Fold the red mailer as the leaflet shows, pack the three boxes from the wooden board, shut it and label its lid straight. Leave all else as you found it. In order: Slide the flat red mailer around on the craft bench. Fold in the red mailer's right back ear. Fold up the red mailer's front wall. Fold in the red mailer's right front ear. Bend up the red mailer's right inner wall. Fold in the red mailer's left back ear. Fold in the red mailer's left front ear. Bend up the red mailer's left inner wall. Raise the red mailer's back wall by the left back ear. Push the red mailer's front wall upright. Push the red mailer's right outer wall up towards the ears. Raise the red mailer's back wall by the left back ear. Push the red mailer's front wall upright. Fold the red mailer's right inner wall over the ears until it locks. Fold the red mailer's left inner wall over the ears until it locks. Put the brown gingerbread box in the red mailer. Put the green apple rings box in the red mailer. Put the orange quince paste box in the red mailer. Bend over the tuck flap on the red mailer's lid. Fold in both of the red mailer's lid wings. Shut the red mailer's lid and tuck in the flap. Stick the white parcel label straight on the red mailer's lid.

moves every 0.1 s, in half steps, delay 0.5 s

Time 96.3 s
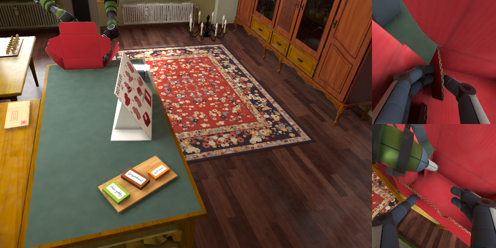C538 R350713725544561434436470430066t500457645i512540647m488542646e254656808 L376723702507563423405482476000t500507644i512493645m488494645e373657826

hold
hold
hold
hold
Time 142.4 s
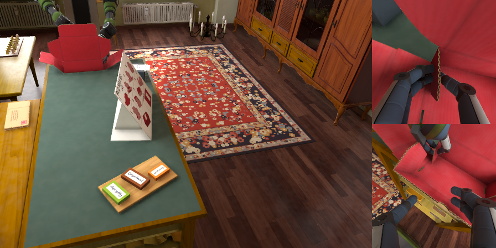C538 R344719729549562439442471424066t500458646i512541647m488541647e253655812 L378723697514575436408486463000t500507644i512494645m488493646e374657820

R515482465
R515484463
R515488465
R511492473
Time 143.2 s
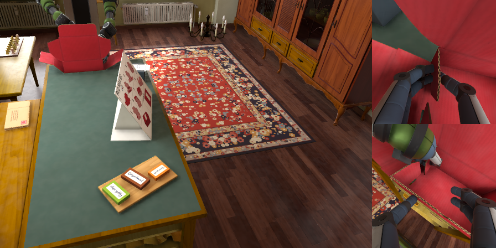C538 R348714719549562438441471424066t500458646i512541647m488541647e258656806 L378723696514575436408486463000t500507644i512494645m488493646e374657820

hold
Rt500502500 L498518504494502497500
L498518504485504493500
L498518504475506490500
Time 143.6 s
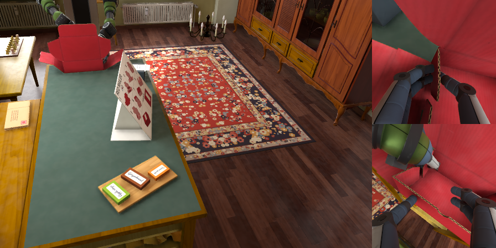C538 R349713716549562438441471424067t500457646i512541647m488541647e260657804 L378723696514575436408486463000t500507644i512494645m488493646e374657820

L498518504471506487500
L498516504471506487500
Rt500502501 L500516504475504488500
L500514502477504490500
L500512502481502490500
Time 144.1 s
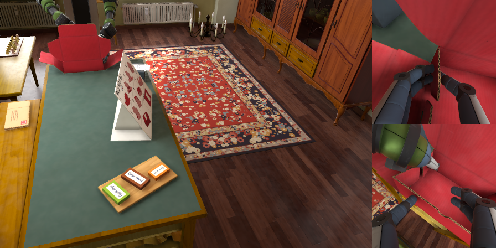C538 R350713716549562438441471424066t500457645i512541647m488541647e260657804 L378723696516570431407486465000t500507644i512494645m488493646e374657821

hold
hold
hold
hold
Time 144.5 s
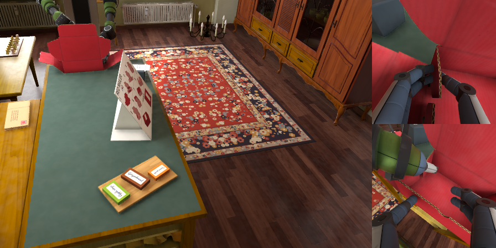C538 R349713716549562438441471425065t500458646i512541647m488541647e260657804 L377723696518559421406488470000t500507644i512493645m488494645e373657823

L500510502494502499500
Rt500500499
hold
hold
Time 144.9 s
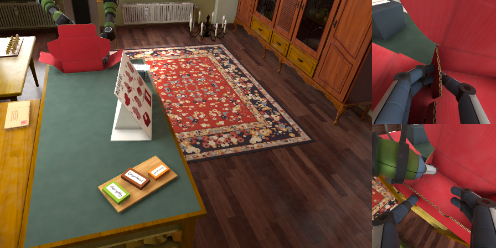C538 R349713716549562438441471425065t500459646i512541647m488541647e260657804 L377723696519555419405489470000t500507644i512493645m488494645e373657824

R495480506
R491458509
R480440496498498496500t500499500
R474436472499496492500 L502510504
R474430435497494486500
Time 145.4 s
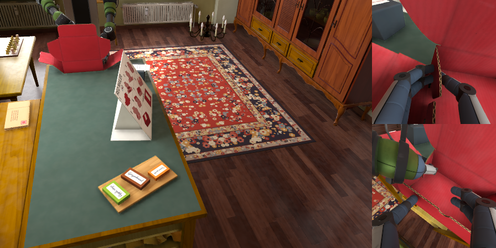C538 R349713716549562438441471425065t500459645i512541647m488541647e260657804 L377723696519555419405489471000t500507644i512493645m488494645e373657824

R478426408498494482500
R484422390496494480500
R488424384496494480500
R496436391496496482500
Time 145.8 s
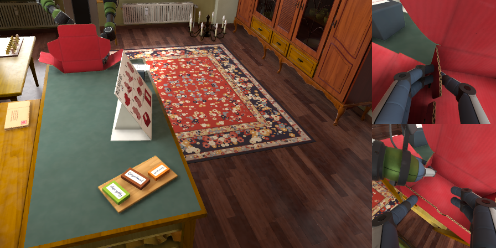C538 R348708717549561438441471425065t500459645i512541647m488541647e259657806 L377723696518555419405489471000t500507644i512493645m488494645e373657824

R503454402
R510474411
R518490415500500498500
R521502420
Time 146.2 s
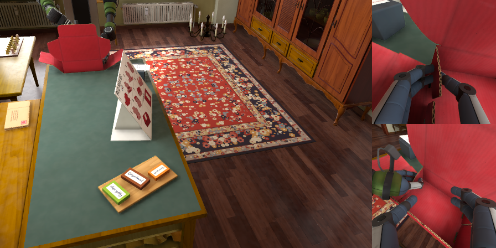C538 R345695703557555439441476423066t500458645i512541647m488541647e265657799 L378723696518555419405489471000t500508644i512493645m488494645e373657824

R523510424
R517510445
R507506472i500504500 L498510504
R494498518
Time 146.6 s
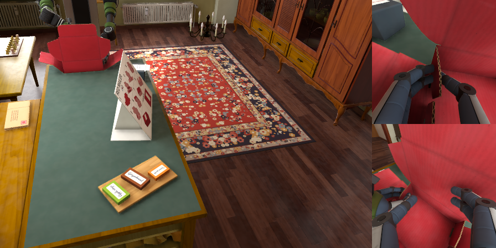C538 R345688689562550439441479422066t500458645i512541647m488541647e269657789 L378723696518555419405489471000t500508644i512493645m488494645e373657824

R481494556i500504500
R462496581498498500500i500504500m500502500
R444500585496496500500
R420510567494494497500i500503500
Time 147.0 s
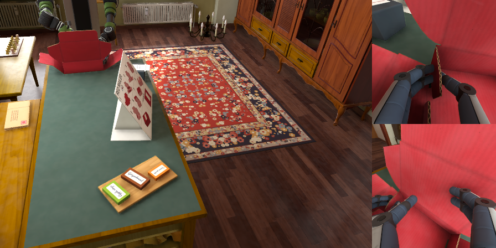C538 R348689676562550440441479422064t500458645i512539646m488540646e274655777 L378723696519555419405489470000t500507644i512493646m488494645e373657824

R397520547492494497500i500500501
R379528531490492497500i500499500
R367534524490490497500i500498500
R361534523488490497500
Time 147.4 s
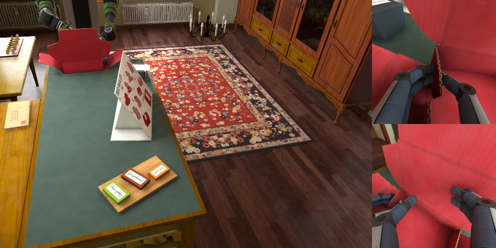C538 R346689682562550439441479422066t500458645i512541646m488541646e271656783 L378723696519555419405489470000t500508644i512493646m488494645e373657824

R359536525488490499500
R359538527488490499500
R359542527488490499500
R361548525488490499500
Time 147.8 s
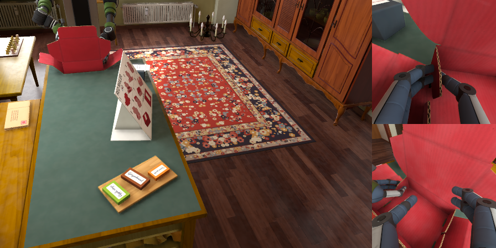C538 R329692692565547440444476421067t500458645i512542647m488541646e266657796 L377723696519555419405489471000t500508644i512493646m488494645e373657824

R364552520488490499500
R375556511488492499500
R387558502490492499500
R400560491492492497500
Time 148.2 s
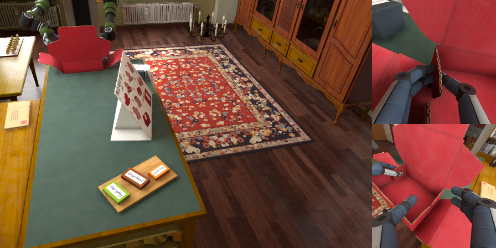C538 R307697696569542441448471420066t500458645i512542646m488541646e267657799 L377723696518555419405489471000t500508644i512493646m488494645e373657824

R411560482496490498500
R437544484
hold
hold
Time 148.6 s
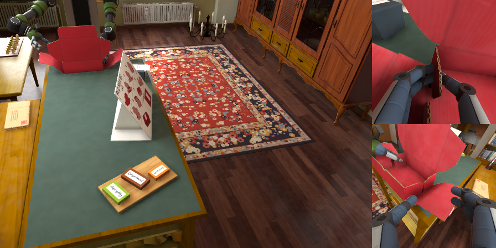C538 R288704698572537442451467419066t500458645i512541646m488541646e266657796 L377723696518555419405489471000t500508644i512493646m488494645e373657824

R498502500500500502500
R502500500
hold
hold
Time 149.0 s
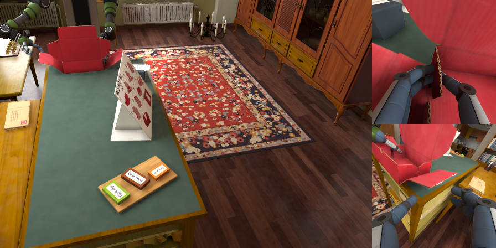C538 R273713696576534444455465418066t500458645i512541646m488541646e260656784 L377723696518555419405489471000t500508644i512493646m488494645e373657824

hold
hold
R504498502
hold
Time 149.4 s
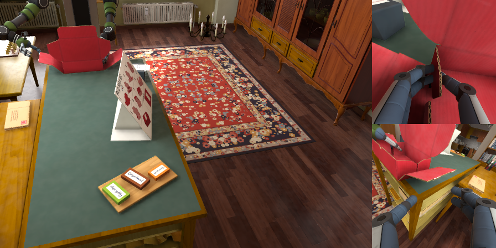C538 R272714696576534444455465418066t500458645i512541646m488541646e259656783 L377723696518555419405489471000t500508644i512493646m488494645e373657824

hold
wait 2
R512498475500498500500
R525496450
R537490429502500498500
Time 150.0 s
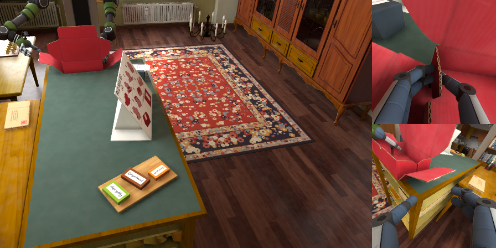C538 R272714696576534444455465418066t500458645i512541646m488541646e260656784 L377723696518555419405489471000t500508644i512493646m488494645e373657824

R543484426506502497500
R544472438511508493500
R544460454515514489500
R547454466519518490500
R551450472521518490500
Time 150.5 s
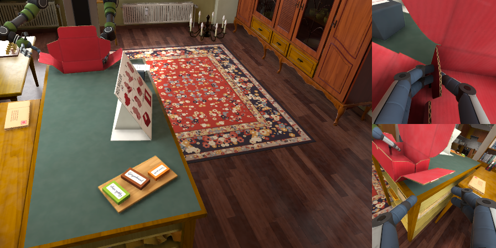C538 R274714692576534445456465417066t500458645i512541646m488541646e259656781 L377723696518555419405489471000t500508644i512493646m488494645e373657824

R558452477521518490500
R564454484521516492500
R569460490523518492500
R572464499525518492500
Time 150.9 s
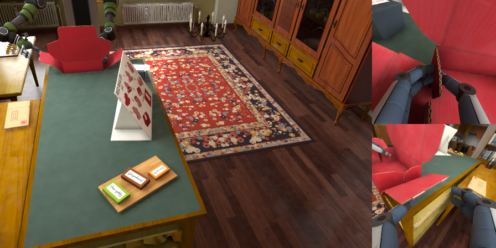C538 R281710682575535444451472418066t500458645i512541646m488541646e258654775 L377723696518555419405489471000t500508644i512493646m488494645e373657824

R574472509525518492500
R569478516523518494500t500500501
R551486515516512495500
hold
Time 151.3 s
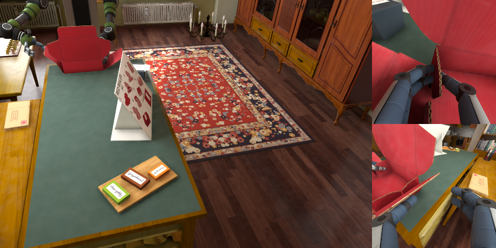C538 R289702679571538441442484420066t500458645i512541646m488541646e261655777 L377723696518555419405489471000t500508644i512493646m488494645e373657824

hold
hold
hold
R520500506510508497500
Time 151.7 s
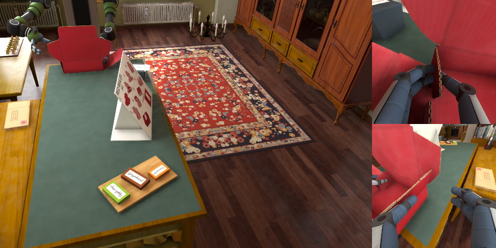C538 R301698680566544439433497425066t500458646i512541646m488541646e265657784 L377723696518555419405489471000t500508644i512493646m488494645e373657824

R537500511519516494500
R553504517529526491500
R558510519533530489500t500499499
R552514521533530487500
R543516518531526487500t500498499
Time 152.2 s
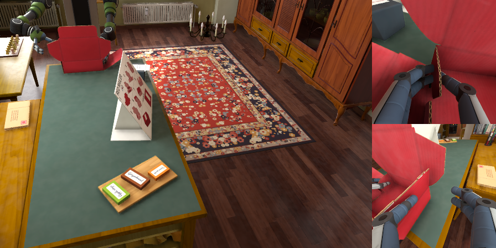C538 R303698680566545439433499426066t500458646i512541646m488541646e265657785 L377723696518555419405489471000t500508644i512493646m488494645e373657824

R527512513521520490500t500497500
hold
Rt500496500
Rt500496501
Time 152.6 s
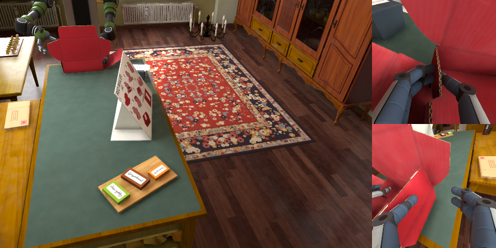C538 R309698682561550439425510434065t500459646i512541646m488541646e266657789 L378723696518555419405489471000t500508644i512493646m488494645e373657824

hold
Rt500496501
Rt500496500
hold
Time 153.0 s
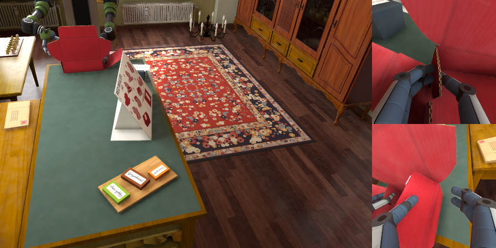C538 R314700684557555438419523446064t500460645i512541646m488541646e266657793 L377723696518555419405489471000t500508644i512493646m488494645e373657824

R504502500502500498500
R512508503508506497500
R519516508515514493500
R529526509523524490500
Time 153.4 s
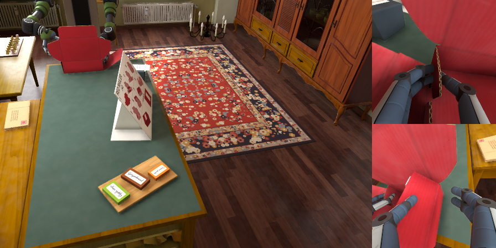C538 R314701684556555438419524447066t500458646i512541646m488541646e266657794 L377723696518555419405489471000t500508644i512493646m488494645e373657824

R535534507527530488500
R542542502529534491500t500499500
R542550498527534492500
R541556494524532500500
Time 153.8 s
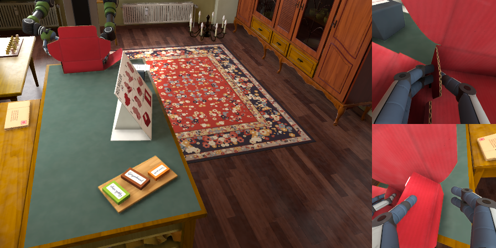C538 R315701684556556439418526448068t500457645i512541646m488541646e266657794 L377723696518555419405489471000t500508644i512493646m488494645e373657824

R535554491520528504500t500500501
R523540490514520505500t500501501
hold
R504510496t500502500
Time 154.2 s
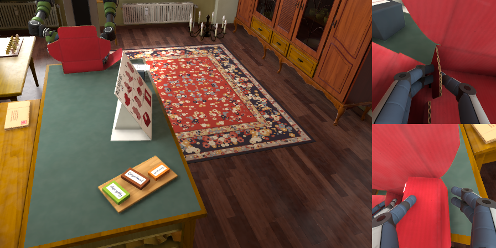C538 R321707685549562439413538468068t500456645i512541646m488541646e266657796 L378723696519555419405489471000t500508644i512493646m488494645e373657824

Rt500503500
hold
Rt500503500
R502502498500500502500t500504499i500496500m500496500
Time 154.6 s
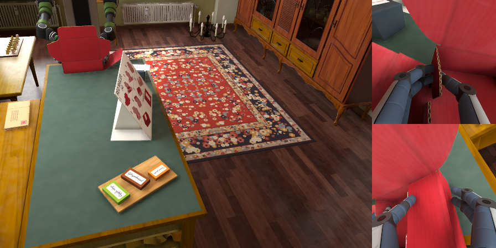C538 R324714684541568439410539482069t500455646i512541646m488541646e267657795 L378723696519555419405489471000t500508644i512493646m488494645e373657824

R505510494499498510500t500505499i500495500m500495500
R509522493498496520500t500505500i500495500m500495500
R507530489499494530500t500505500i500495500m500501500
R507534487501492534500t500500501i500495500m500501500
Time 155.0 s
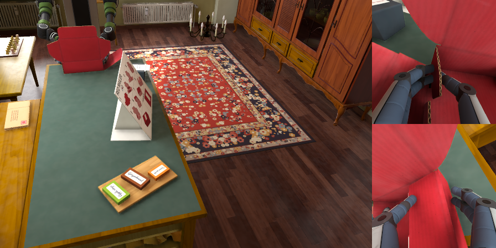C538 R325715684540569439409539484068t500457646i512541646m488541646e267657795 L378723696519555419405489471000t500508644i512493646m488494645e373657824

R503532486503490534500i500495500
R501530488503490530500t500498500i500495500
R497526490503490528500i500495500
R497524492504490526500i500495500
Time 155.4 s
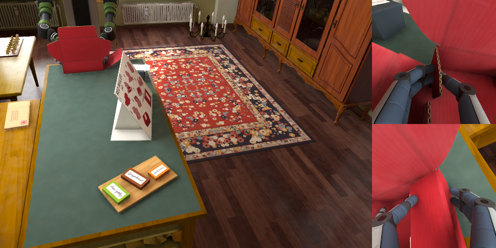C538 R325717683536571439407531482060t500460645i512536646m488539646e267657793 L378723696519555419405489471000t500508644i512493646m488494645e373657823

R495520493504490522500i500495500
R493516493504492520500i500495500
R493514493505494516500i500495500
R492512495503494512500i500495500
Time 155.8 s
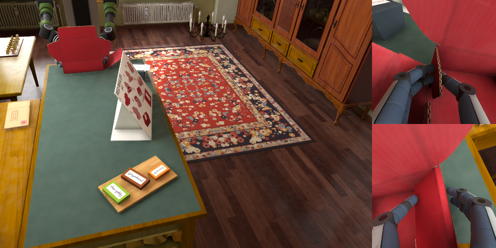C538 R325722681526577442404515477060t500459646i512531647m488540646e269657788 L378723696519555419405489471000t500508644i512493646m488494645e373657824

R494514495503494510500i500495500
R494514495501494510500i500495500
R496512496501496508500i500495500
Ri500495500
